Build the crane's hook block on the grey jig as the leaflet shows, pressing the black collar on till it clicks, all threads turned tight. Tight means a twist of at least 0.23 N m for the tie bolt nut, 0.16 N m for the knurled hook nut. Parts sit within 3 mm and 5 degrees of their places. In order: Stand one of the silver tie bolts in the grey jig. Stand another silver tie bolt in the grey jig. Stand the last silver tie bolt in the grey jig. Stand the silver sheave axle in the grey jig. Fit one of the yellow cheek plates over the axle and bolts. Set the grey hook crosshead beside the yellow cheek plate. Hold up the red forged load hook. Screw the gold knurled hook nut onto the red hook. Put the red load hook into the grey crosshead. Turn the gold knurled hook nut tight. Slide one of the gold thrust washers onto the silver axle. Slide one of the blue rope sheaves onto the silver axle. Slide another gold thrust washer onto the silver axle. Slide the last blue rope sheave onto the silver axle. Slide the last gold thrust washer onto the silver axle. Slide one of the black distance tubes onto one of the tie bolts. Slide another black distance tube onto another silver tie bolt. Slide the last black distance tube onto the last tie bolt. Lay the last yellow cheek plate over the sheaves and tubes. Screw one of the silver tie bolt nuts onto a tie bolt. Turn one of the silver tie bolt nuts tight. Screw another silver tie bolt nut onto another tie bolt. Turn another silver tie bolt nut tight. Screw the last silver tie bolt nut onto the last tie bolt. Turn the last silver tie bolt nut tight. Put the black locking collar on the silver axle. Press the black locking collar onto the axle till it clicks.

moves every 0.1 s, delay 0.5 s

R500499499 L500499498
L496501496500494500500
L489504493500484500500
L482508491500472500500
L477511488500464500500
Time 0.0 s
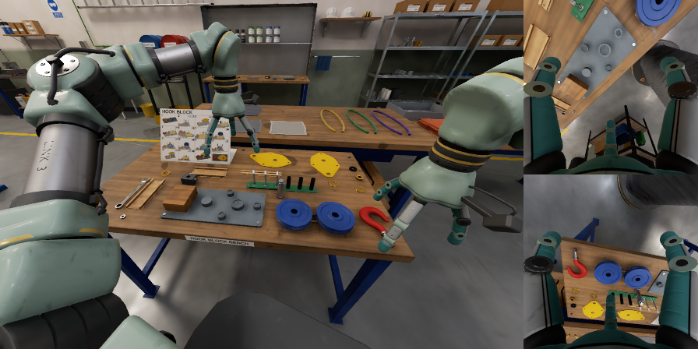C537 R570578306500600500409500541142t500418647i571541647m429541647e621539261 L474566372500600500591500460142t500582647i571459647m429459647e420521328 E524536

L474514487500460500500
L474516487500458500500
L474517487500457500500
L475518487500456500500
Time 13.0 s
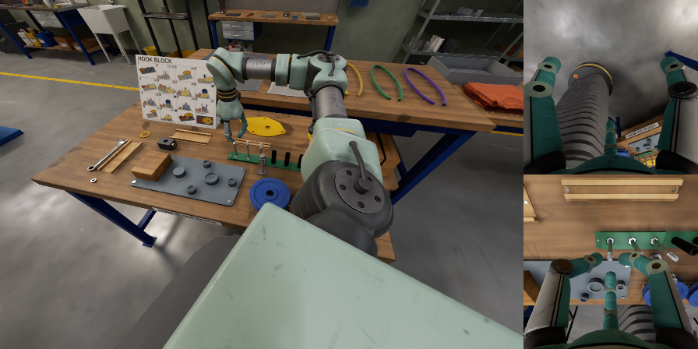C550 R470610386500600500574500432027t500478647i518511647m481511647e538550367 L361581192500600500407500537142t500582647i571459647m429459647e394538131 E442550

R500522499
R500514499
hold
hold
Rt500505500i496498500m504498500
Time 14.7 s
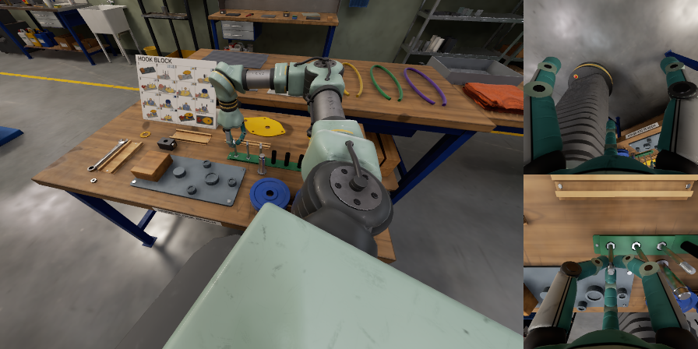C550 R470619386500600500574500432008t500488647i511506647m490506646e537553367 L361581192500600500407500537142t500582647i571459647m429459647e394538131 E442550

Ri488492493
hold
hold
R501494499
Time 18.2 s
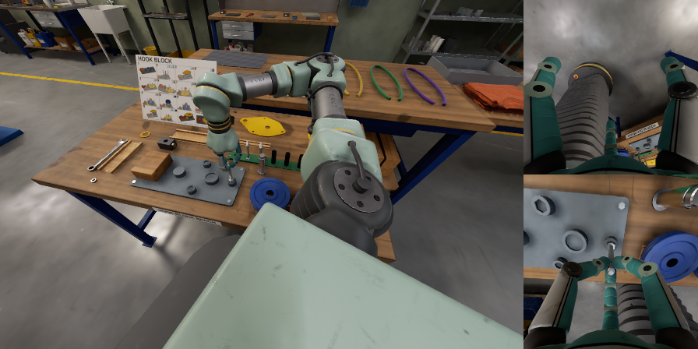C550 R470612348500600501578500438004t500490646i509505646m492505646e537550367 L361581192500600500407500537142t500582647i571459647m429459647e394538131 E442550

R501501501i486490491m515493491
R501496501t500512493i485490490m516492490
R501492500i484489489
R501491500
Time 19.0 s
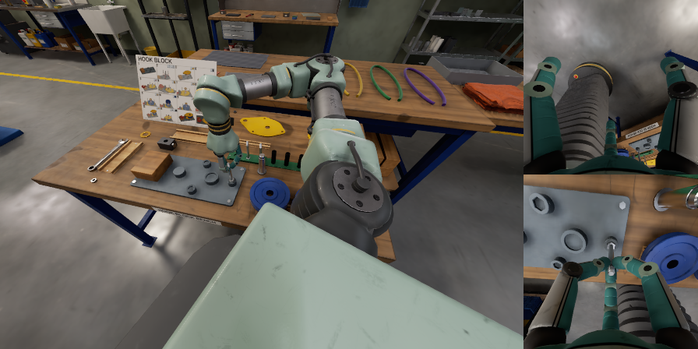C550 R470613348500600501579500439004t500491646i509506645m492505645e537551367 L361581192500600500407500537142t500582647i571459647m429459647e394538132 E442550

hold
hold
hold
R501499500
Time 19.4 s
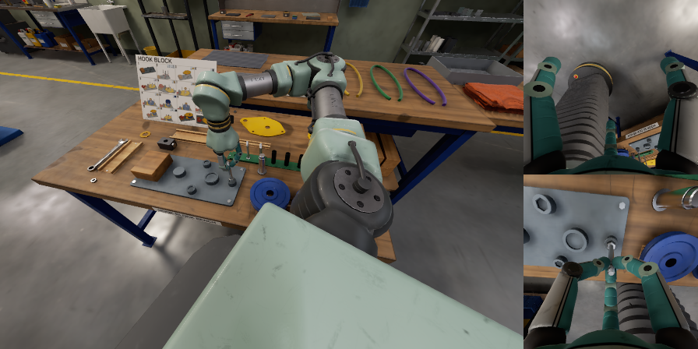C550 R470611348500600501579500439004t500491646i509505645m492505645e537550367 L361581192500600500407500537142t500582647i571459647m429459647e394538131 E442550

hold
hold
R501499500500499500500
R501500500500497501500
R502501500500496501500
R502502500500496501500
R502505500
R501507499
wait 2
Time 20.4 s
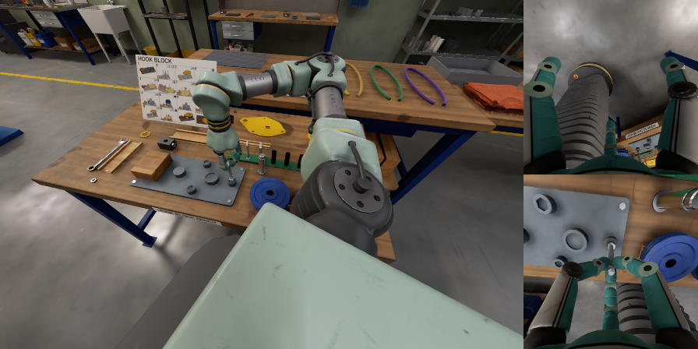C550 R470611348500600501580500440004t500491646i509505645m492505645e537550367 L361581192500600500407500537142t500582647i571459647m429459647e394538131 E442550

R501502500
hold
hold
R501496500
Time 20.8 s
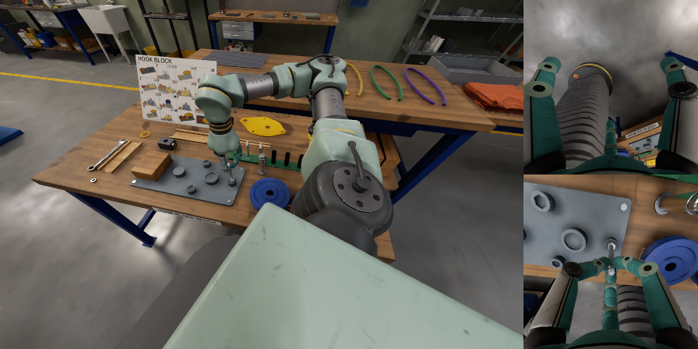C550 R470613348499600501582501442004t500491646i509505645m492505645e538551367 L361581192500600500407500537142t500582647i571459647m429459647e394538131 E442550

R501492500
R501491500
hold
hold
hold
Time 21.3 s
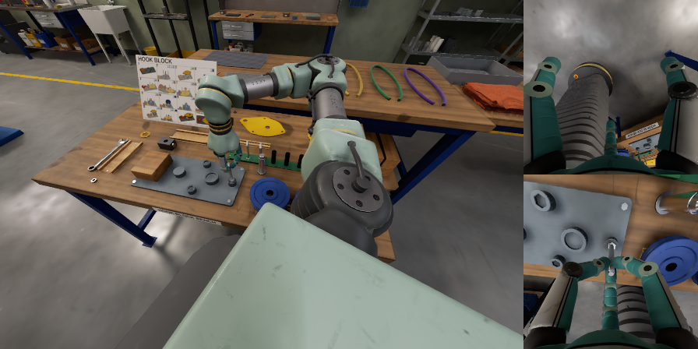C550 R470613348499600501582501442004t500491646i509505645m492505645e538551367 L361581192500600500407500537142t500582647i571459647m429459647e394538132 E442550

hold
hold
R500499499500499500500
R500500499
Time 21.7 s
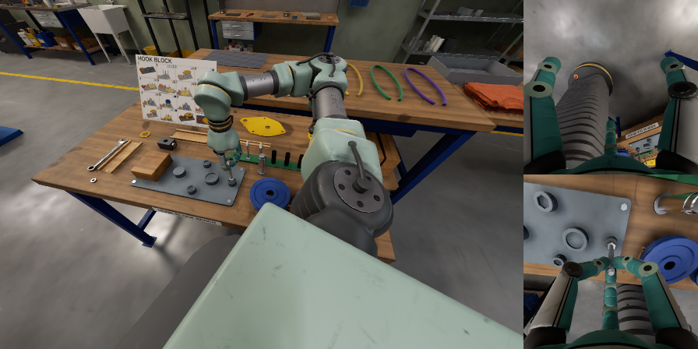C550 R470611348499600501582501442004t500491646i509505645m492505645e538550367 L361581192500600500407500537142t500582647i571459647m429459647e394538131 E442550

R500501498500498500500i484490490
R500502498
R500505499
R501507499
R501506500
hold
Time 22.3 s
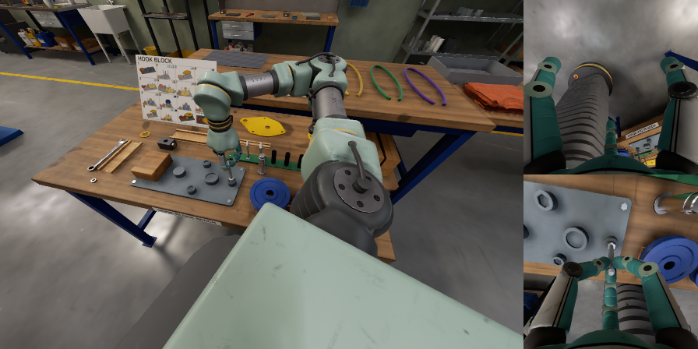C550 R470611348499600500582501443004t500491646i509505645m492505645e538550367 L361581192500600500407500537142t500582647i571459647m429459647e394538131 E442550

Rt500512494i485491491m515492491
hold
hold
R501497500
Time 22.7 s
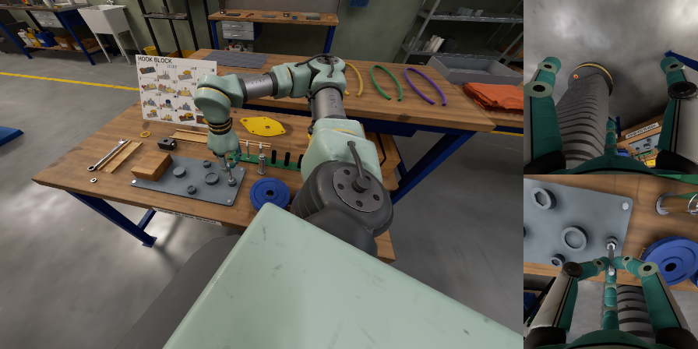C550 R470613347499600500583501444004t500491646i509505646m492505645e537551367 L361581192500600500407500537142t500582647i571459647m429459647e394538131 E442550

R501492499t500511494i486491491m514493492
R501491499
Rt500510494i487492492m513494492
hold
Rt500510495
hold
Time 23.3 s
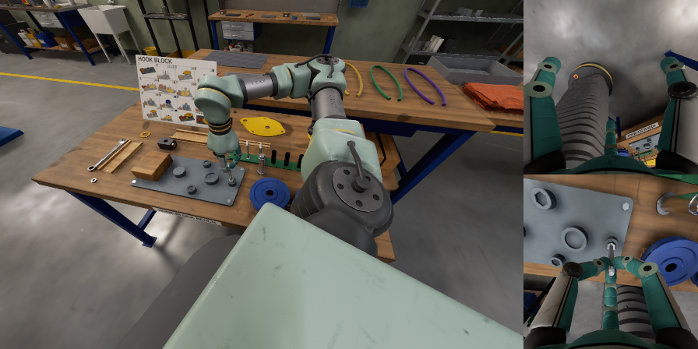C550 R469613348499600501583501444004t500491646i509506646m492505645e537551367 L361581192500600500407500537142t500582647i571459647m429459647e394538132 E442550

Rt500511494i486491491m515493491
R501499500499499500500
R502499501i487491492m514494492
R502500501499499499500t500510494m513494492
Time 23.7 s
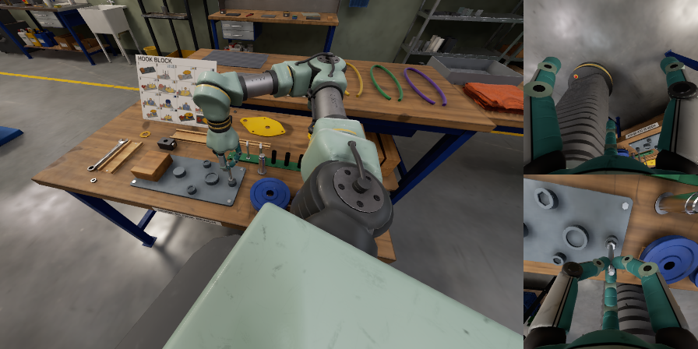C550 R470611347499600500583501444004t500490646i509506646m491505646e538550367 L361581192500600500407500537142t500582647i571459647m429459647e394538131 E442550

R503501501499499499500
R502504501499499499500
R502507500t500511494i486491491m514493491
R501507500t500512493i484490489m515492490
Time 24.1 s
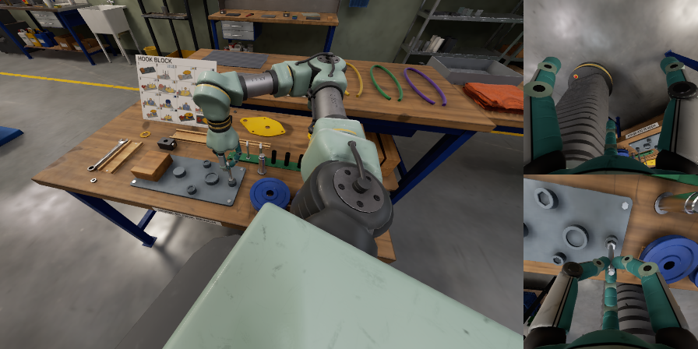C550 R470611347499600500583501444004t500490646i509506646m491505646e538550367 L361581192500600500407500537142t500582647i571459647m429459647e394538131 E442550

R501505499t500513493m516492490
hold
Ri483490489
hold
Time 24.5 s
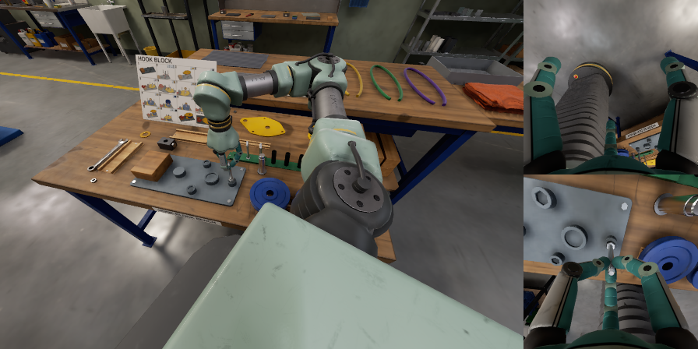C550 R470611348500600499584499445004t500490646i509505646m492505645e538551367 L361581192500600500407500537142t500582647i571459647m429459647e394538131 E442550

hold
Rt500507496i491495495m509496495
Rt500501500i500499500m501500500
Rt500498500i501501500m499501500
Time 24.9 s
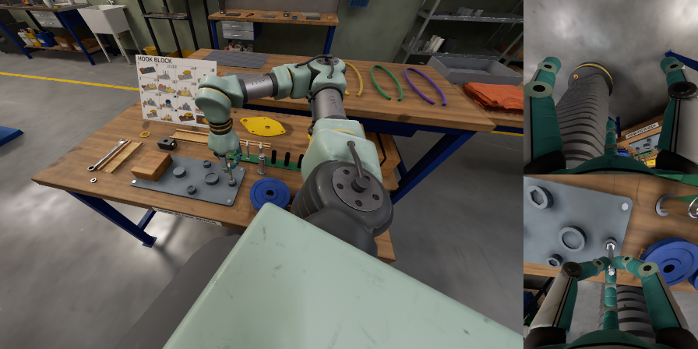C550 R470614348500600499584499445004t500490646i509505646m492505645e538551367 L361581192500600500407500537142t500582647i571459647m429459647e394538131 E442550

Rt500497500i502501500m498501500
Rt500496499i503502499m497502499
Rt500492500i507504500m493504500
R501499500t500492500m493504500
Rt500494501i505503501m494503501
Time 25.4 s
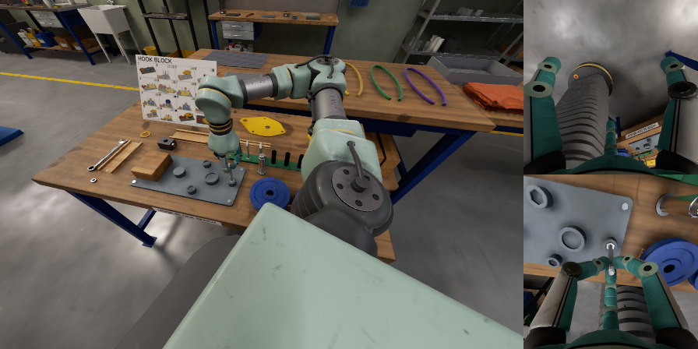C550 R470614348500600499584499445006t500489646i510506646m490506646e538552367 L361581192500600500407500537142t500582647i571459647m429459647e394538131 E442550

Ri503501501
Rm498501501
R501492500t500499500
R501479499
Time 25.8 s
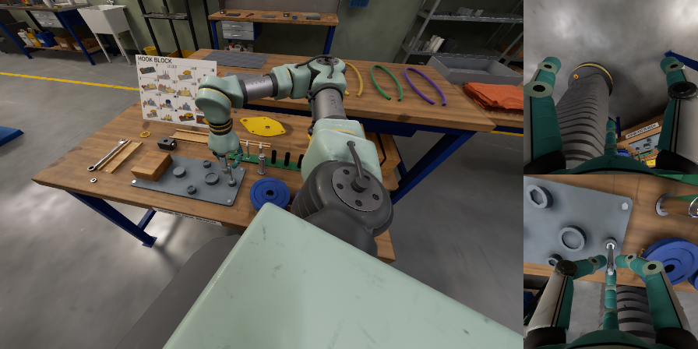C550 R470614348500600499584499445018t500483646i515509646m486508646e538552367 L361581192500600500407500537142t500582647i571459647m429459647e394538131 E442550

R502468502
R504463506500501500500
R508468518500503500500
R514476534500505500500
R519488548500506500500
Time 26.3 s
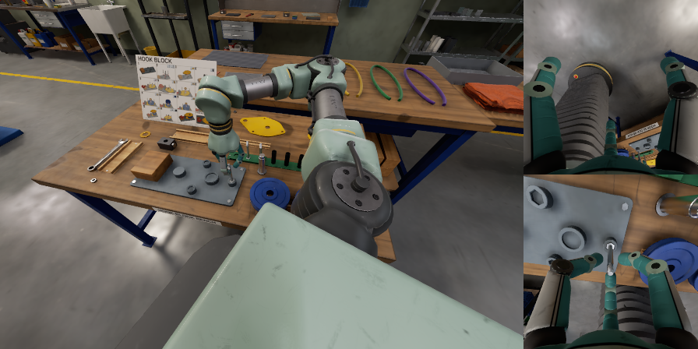C550 R470613348501600499584499445027t500478647i518510647m481511647e538551367 L361581192500600500407500537142t500582647i571459647m429459647e394538131 E442550

R523499558501507500500
R525509561501507500500
R525517561501508500500
R523521555501507500500
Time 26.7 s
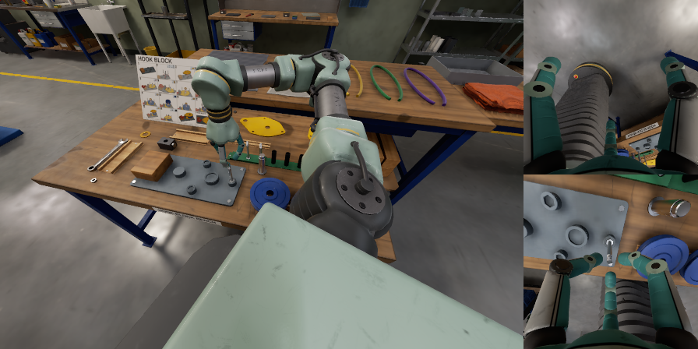C550 R471604350500600499583499444027t500478647i519510647m481511647e539548367 L361581192500600500407500537142t500582647i571459647m429459647e394538131 E442550

R519522545501506500500
R513517531501504500500
R508510517
hold
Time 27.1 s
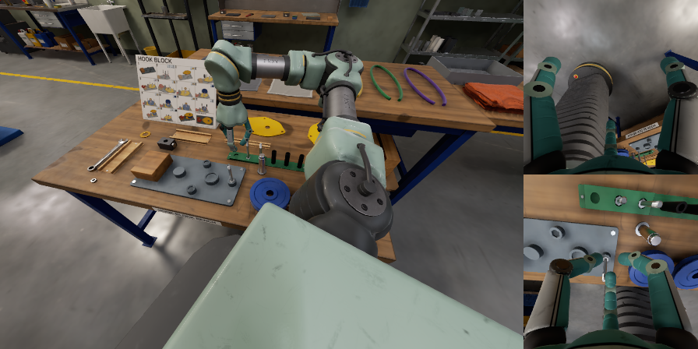C550 R477602366500600499579499439027t500478647i519510647m481511647e547549365 L361581192500600500407500537142t500582647i571459647m429459647e394538131 E442550

hold
hold
hold
hold
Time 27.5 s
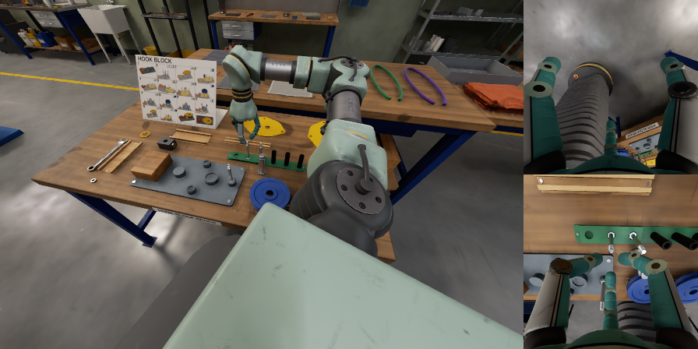C550 R483609381500600499575499433027t500478647i519510647m481511647e551552364 L361581192500600500407500537142t500582647i571459647m429459647e394538131 E442550

hold
hold
R500498499
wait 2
R500508498e498498500
R500518497
R500524496
R500523497
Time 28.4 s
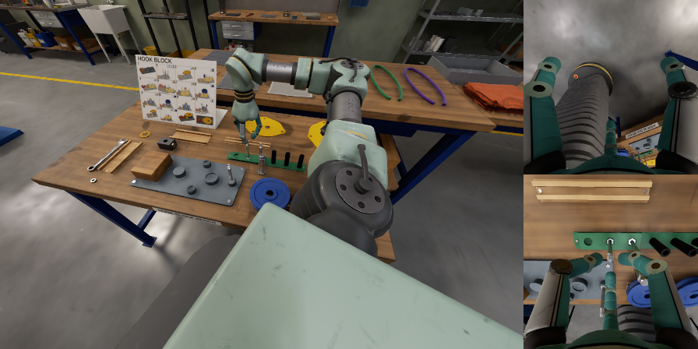C550 R483610383500600499574499433027t500478647i519510647m481511647e551552364 L361581192500600500407500537142t500582647i571459647m429459647e394538131 E442550

R500515498
hold
hold
Rt500504500i496498500m504498500
Rt500512500i491495500m510495500
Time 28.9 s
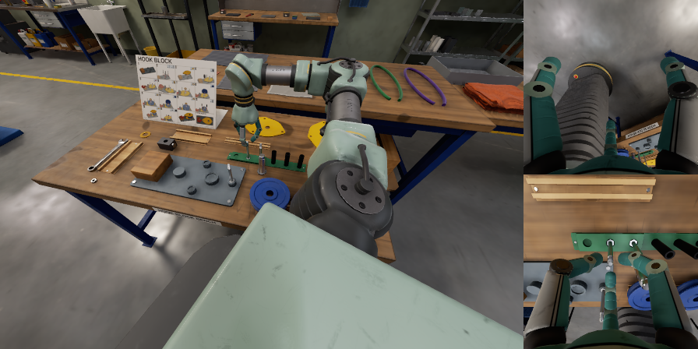C550 R483614383500600499574499433027t500478647i519510647m481511647e551553364 L361582192500600500407500537142t500582647i571459647m429459647e394538131 E442550

Rt500504499i494497498m505497498
Rt500502500i497499500m502498500
Rt500502499i498499499m502499499
Rt500509497i491495496m509495496
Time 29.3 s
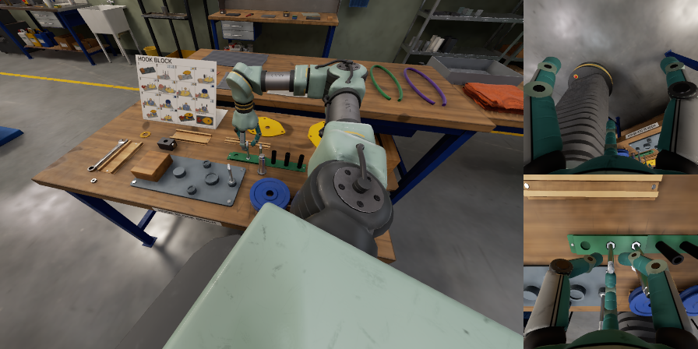C550 R483618383500600499574499433027t500478647i519510647m481511647e551554364 L361582192500600500407500537142t500582647i571459647m429459647e394538131 E442550

Rt500502500i498499500m502499500
Rt500501500i498498499m502499499
Rt500506497i491495495m508495495
Rt500512493i484491489m515491490
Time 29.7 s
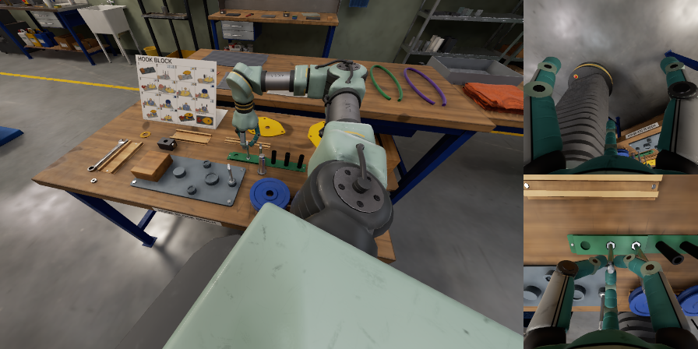C550 R483618383500600499574499433013t500485646i512507646m488507646e551554364 L361582192500600500407500537142t500582647i571459647m429459647e394538131 E442550

Rt500512493i484491489m516491490
Ri485491490m515492491
hold
hold
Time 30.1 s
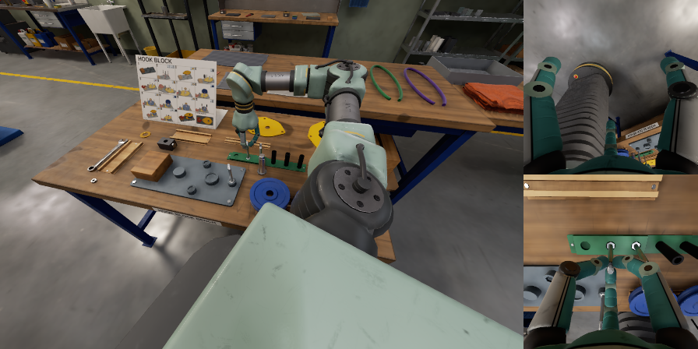C550 R483618383500600499574499433008t500488646i510506646m490506646e551554364 L361582192500600500407500537142t500582647i571459647m429459647e394538131 E442550

R501494499
R500488499
R495478498
R488470496501499500500
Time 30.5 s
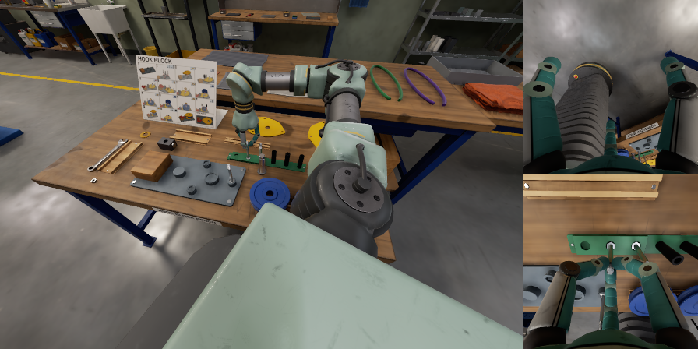C550 R483618383500600499574499433004t500489645i508505645m491505645e551554364 L361582192500600500407500537142t500582647i571459647m429459647e394538131 E442550

R470466491501497500500
R454468486500496500500
R438476481500495500500
R431486479500495500500
R428496477500495500500
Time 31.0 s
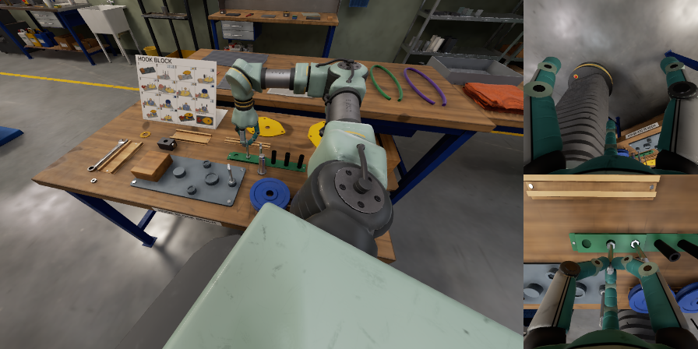C550 R482615382500600499574499433004t500489645i508505645m491505645e551553364 L361582192500600500407500537142t500582647i571459647m429459647e394538131 E442550

R430504478500495501500e432493502
R440510480500495501500e440497499
R453512485500496501500e451503498
R471509490e467503498
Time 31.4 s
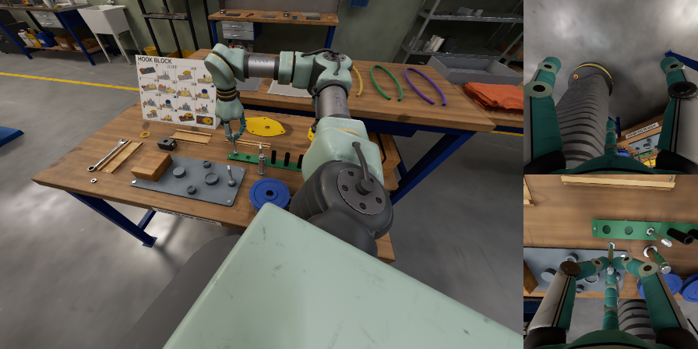C550 R468606379500600500577500436004t500489645i508505645m491505645e540549366 L361582192500600500407500537142t500582647i571459647m429459647e394538131 E442550

R485505495e482504499
Ri486490491m514491491
hold
hold
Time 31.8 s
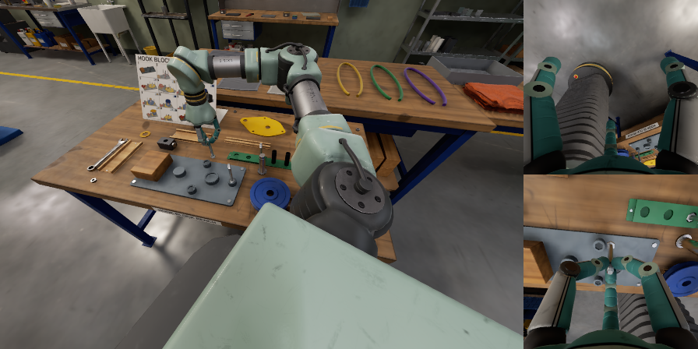C550 R447607372500600500580500440004t500489645i508505645m491505645e520546367 L361581192500600500407500537142t500582647i571459647m429459647e394537131 E442550

hold
hold
hold
R502498500
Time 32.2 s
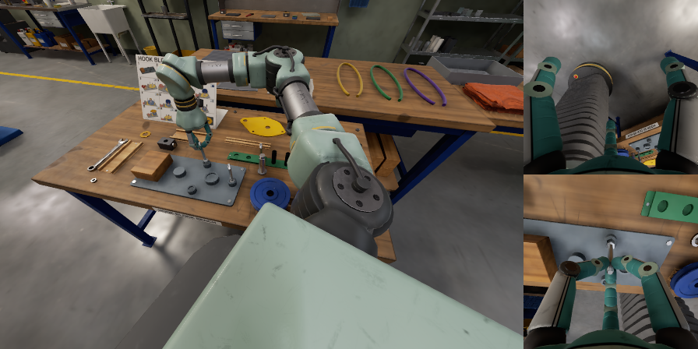C550 R442610370500600500581500441004t500489645i508505645m491505645e512547367 L362581192500600500407500537142t500582647i571459647m429459647e394538131 E442550

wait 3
R501499500500502500500
R501501500500504500500
R501503500500506500500
R502505500500506500500
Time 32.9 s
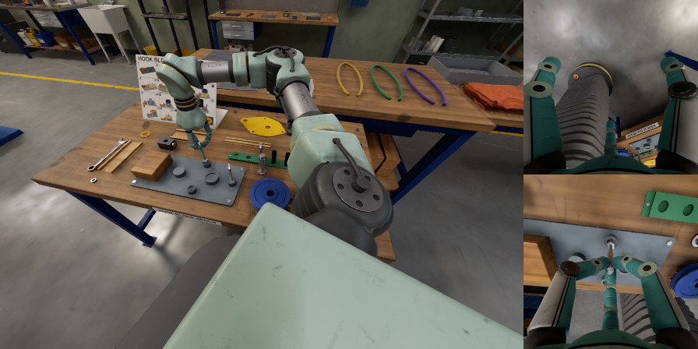C550 R442609371500600500581500441004t500489645i508504645m491505645e512547367 L361581192500600500407500537142t500582647i571459647m429459647e394538131 E442550

R502508500
R502510500
R501508499
hold
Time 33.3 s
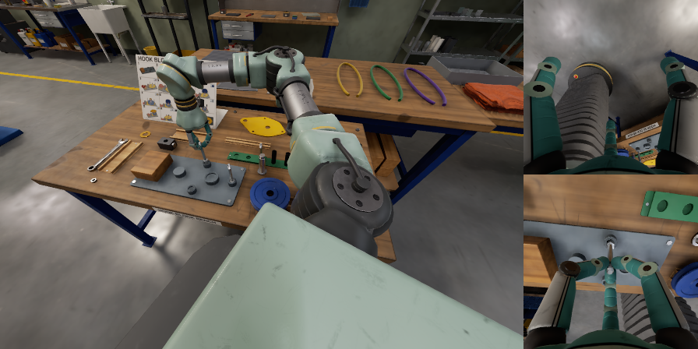C550 R442610371500600500580500440004t500489645i508504645m491505645e512547367 L361581192500600500407500537142t500582647i571459647m429459647e394538131 E442550

hold
hold
hold
Rt500506497i493495496m507495496
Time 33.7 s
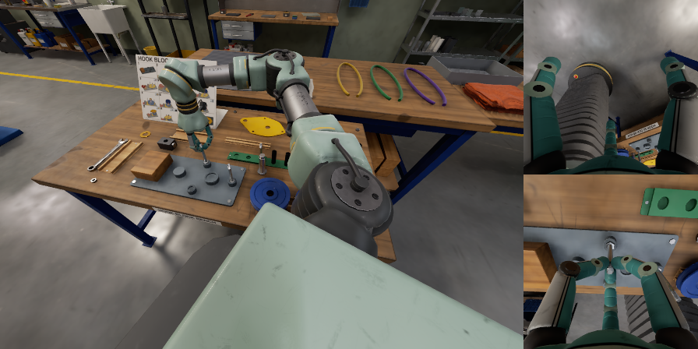C550 R442613371500600500577500436004t500489645i508504645m491505645e513549367 L361581192500600500407500537142t500582647i571459647m429459647e394538131 E442550

R501499500t500501500i499500500m501500500
Rt500499500i501501500m499501500
Rt500497500i502501500m498501500
Rt500496499i503501499m497502499
Rt500493500i508504500m494504500
Rt500494501m493504501
Rt500495501i506504501
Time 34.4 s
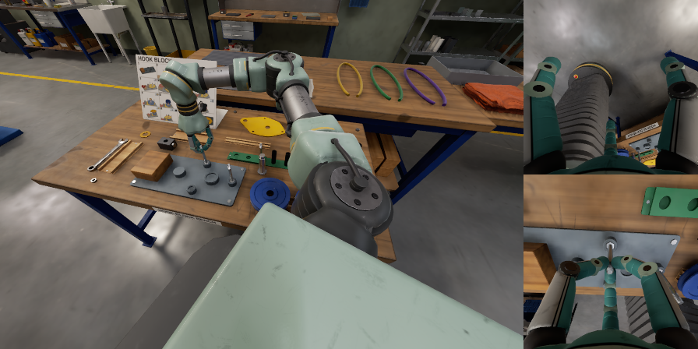C550 R442613371500600500577500436006t500488646i509505646m490505645e512550367 L361581192500600500407500537142t500582647i571459647m429459647e394538131 E442550

Ri503502501m496502501
hold
R501491499i501501501
R501478499t500499501m499501501
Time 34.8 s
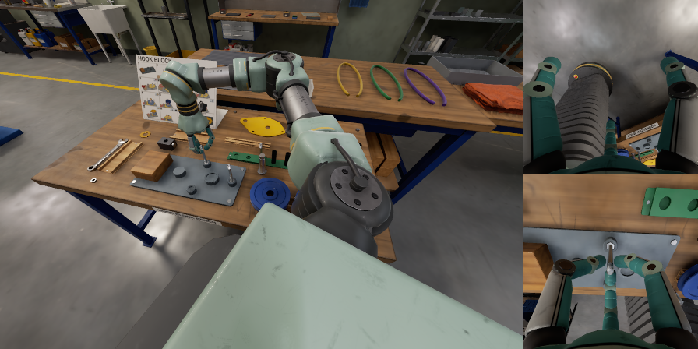C550 R442614371500600500577500436017t500482645i514508645m486508645e512550367 L361581192500600500407500537142t500582647i571459647m429459647e394538131 E442550

R505466500500499500500
R512462501500496500500
R527466504500492500500
R545474507500488500500
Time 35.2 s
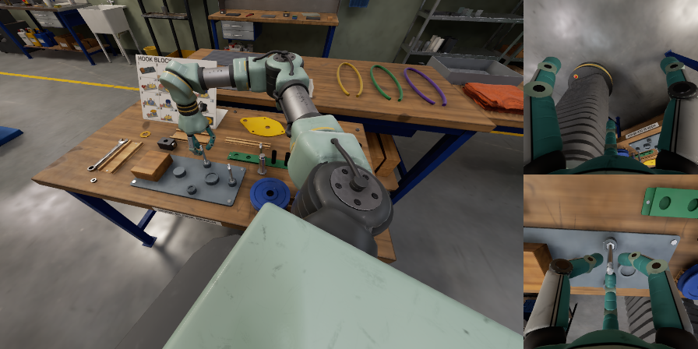C550 R442613371500600500577500436026t500479646i518510646m482510646e512550367 L361581192500600500407500537142t500582647i571459647m429459647e394538131 E442550

R561484510500486500500
R572495512500484500500
R576504512500483500500
R577511512500482500500
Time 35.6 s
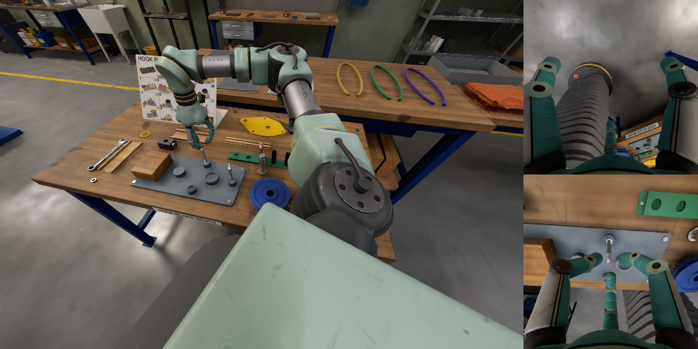C550 R443604371500600500578500438028t500478647i519511647m481511647e514546367 L362581192500600500407500537142t500582647i571459647m429459647e394538131 E442550

R575515511500482500500
R573519511500483499500
R566520510500484499500
R555520508500486499500
